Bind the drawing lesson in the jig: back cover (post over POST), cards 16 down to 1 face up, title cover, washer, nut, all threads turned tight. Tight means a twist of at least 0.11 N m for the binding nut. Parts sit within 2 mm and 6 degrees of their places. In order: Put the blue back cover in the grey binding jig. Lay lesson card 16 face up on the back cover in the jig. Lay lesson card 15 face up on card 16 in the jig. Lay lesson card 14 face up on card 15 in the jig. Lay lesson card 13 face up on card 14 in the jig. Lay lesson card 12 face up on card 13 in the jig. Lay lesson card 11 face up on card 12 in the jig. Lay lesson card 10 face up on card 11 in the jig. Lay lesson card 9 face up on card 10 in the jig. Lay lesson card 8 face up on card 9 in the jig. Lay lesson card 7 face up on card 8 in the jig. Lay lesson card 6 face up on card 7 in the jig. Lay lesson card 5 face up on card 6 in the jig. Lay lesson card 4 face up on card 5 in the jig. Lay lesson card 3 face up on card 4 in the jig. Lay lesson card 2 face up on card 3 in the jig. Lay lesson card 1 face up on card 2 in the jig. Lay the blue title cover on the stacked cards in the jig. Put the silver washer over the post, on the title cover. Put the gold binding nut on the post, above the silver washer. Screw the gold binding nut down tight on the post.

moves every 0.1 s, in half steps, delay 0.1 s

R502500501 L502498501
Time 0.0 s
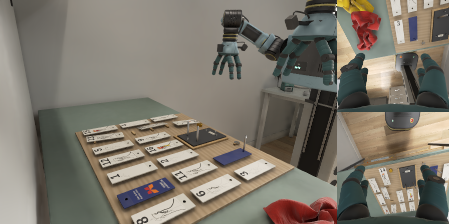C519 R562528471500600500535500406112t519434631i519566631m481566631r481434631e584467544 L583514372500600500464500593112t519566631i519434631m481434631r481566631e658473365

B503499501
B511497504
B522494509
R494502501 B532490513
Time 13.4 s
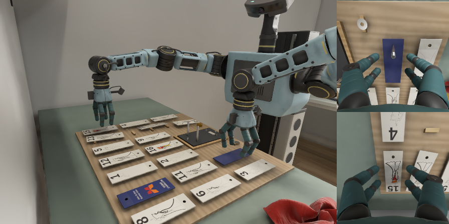C519 R435575443500600500555500416055t519464631i519536631m481536631r481465631e496514489 L558579397500600500554500416056t519536631i519464631m481464631r481536631e608488351

L502522501e481480521
L503512499t500495500i500505500m500505500r500495500e488486514
L503506499t500495500i500505500m500505500r500495500
Lt500499500i500501500m500501500r500499500
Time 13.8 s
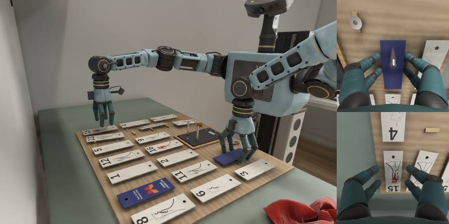C519 R435575443500600500555500416055t519464631i519536631m481536631r481465631e496514489 L558583397500600500554500416047t519531631i519468631m481468631r481532631e604485354

Lt500497499i500506499m500506499r500494499
L502500501t500495499i500509499m500509499r500492499
L502492501
L501478503
L496456512
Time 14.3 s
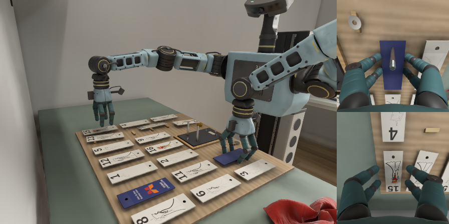C519 R435575443500600500555500416055t519464631i519536631m481536631r481465631e496514489 L558584397500600500554500416044t519530631i519470631m481470631r481530631e604484355

L490436525
L476422549
L463418572
L454422592e451458561
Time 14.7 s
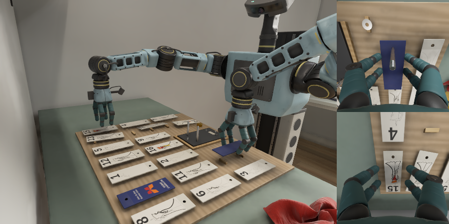C519 R435575443500600500555500416055t519464631i519536631m481536631r481465631e496514489 L556575400500600499554500416044t519530631i519470631m481470631r481530631e606481356

L448430603e442452581
L444448612e433450600
L444468617e430456612
R504498501 L446484613e431470610
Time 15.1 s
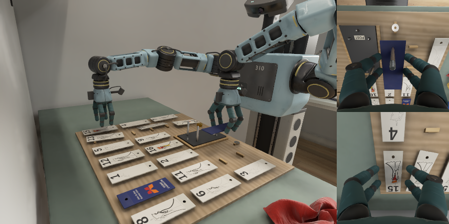C519 R435575443500600500555500416055t519464631i519536631m481536631r481465631e496514489 L548564414500600499554499416044t519530631i519470631m481470631r481530631e597474368

L452494601e439482599
L463498579e455492576
L474500555e468498553
L486504531e482500534
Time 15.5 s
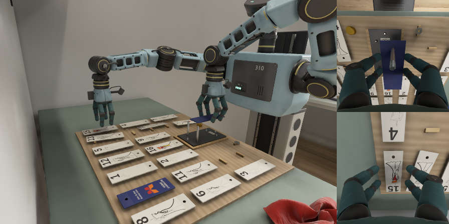C519 R435575443500600500555500416055t519464631i519536631m481536631r481465631e496514489 L540562430500600499554499416044t519530631i519470631m481470631r481530631e588470384

L494508515e491498523
L499510504e497496518
L502508501e500494517
L503506499e503492517
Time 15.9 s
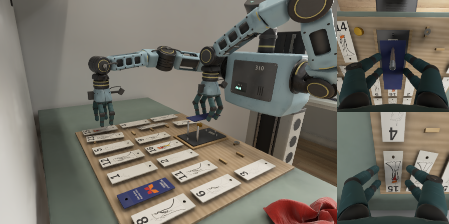C519 R435575443500600500555500416055t519464631i519536631m481536631r481465631e496514489 L538563435500600500554500416044t519530631i519470631m481470631r481530631e586469389

L501504498e503492517
L503504499e503492517
Le503494517
L503502499
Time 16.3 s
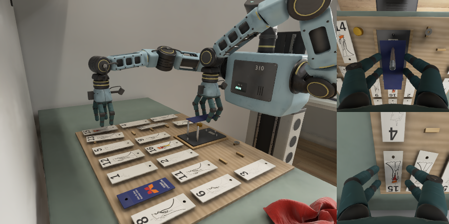C519 R435575443500600500555500416055t519464631i519536631m481536631r481465631e496514489 L538564434500600500554500416044t519530631i519470631m481470631r481530631e586468391

hold
hold
hold
hold
hold
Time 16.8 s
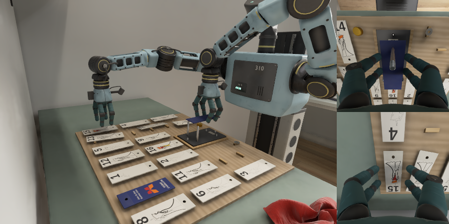C519 R435575443500600500555500416055t519464631i519536631m481536631r481465631e496514489 L538565434500600500554500416044t519530631i519470631m481470631r481530631e587467393

hold
L504500498
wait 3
L503498499
hold
hold
L502506501
L502516501
L502536501
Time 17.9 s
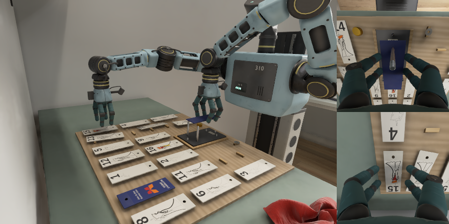C519 R435575443500600500555500416055t519464631i519536631m481536631r481465631e496514489 L538565434500600500554500416044t519530631i519470631m481470631r481530631e587467393

L503554499
L503566499
L503568499
L503558499
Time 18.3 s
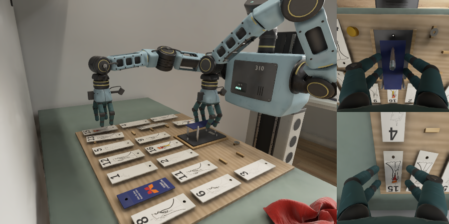C519 R435575443500600500555500416055t519464631i519536631m481536631r481465631e496514489 L538572434500600500554500416044t519530631i519470631m481470631r481530631e583469395

L503544499t500497500i500506499m500506499r500494499
L503526499t500499500i500502500m500502500r500498500
L503514499t500501500i500499500m500499500r500501500
L503506499t500503500i500497500m500497500r500503500
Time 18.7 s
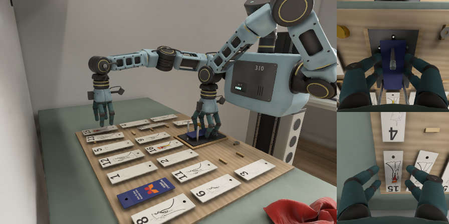C519 R435575443500600500555500416055t519464631i519536631m481536631r481465631e496514489 L538580434500600500554500416045t519530631i519470631m481470631r481531631e580472397

L503500499t500505500i500495500m500495500r500505500
L503490499
L503474499m500496500
L503446499m500498500
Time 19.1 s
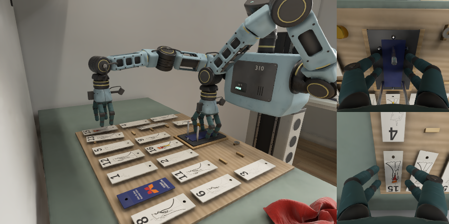C519 R435575443500600500555500416055t519464631i519536631m481536631r481465631e496514489 L538580434500600500554500416053t519535631i519466631m481466631r481535631e579472398

L499420497
L481406485
L457408470
L426434452
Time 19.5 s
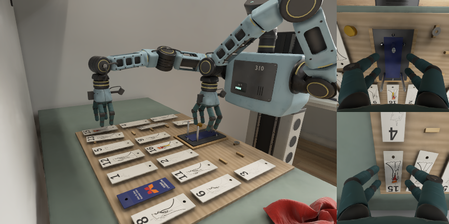C519 R435575443500600500555500416055t519464631i519536631m481536631r481465631e496514489 L537570434500600500554500416055t519536631i519464631m481464631r481536631e584469394

L402464435
L389494426
L385516420
L390538424
